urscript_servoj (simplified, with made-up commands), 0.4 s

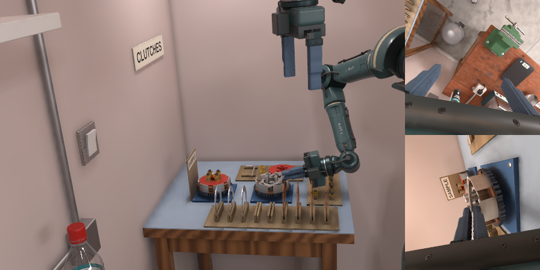R joints 44 69 -121 114 -46 -92 51, 345 -408 66, 90 -39 -22, -20 9 -97, 5. L joints 140 21 -128 58 -45 103 -154, 516 213 537, 0 0 -100, 0 100 0, 110. Torso joints 500. Base. Camera 823 1022 724, -14 -94 -31, -98 18 -9
right: servoj([0.7738, 1.1981, -2.1157, 1.9859, -0.8045, -1.5987, 0.8885])
right: rq_move(243)
left: servoj([2.4355, 0.3745, -2.2321, 1.0139, -0.7770, 1.7938, -2.6842])
left: rq_move(0)
set_torso([0.500])
set_base([0.000, 0.000, 0.0000])

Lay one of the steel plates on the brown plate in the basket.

right: servoj([0.7506, 1.1974, -2.1222, 2.0069, -0.8220, -1.6321, 0.8849])
right: rq_move(237)
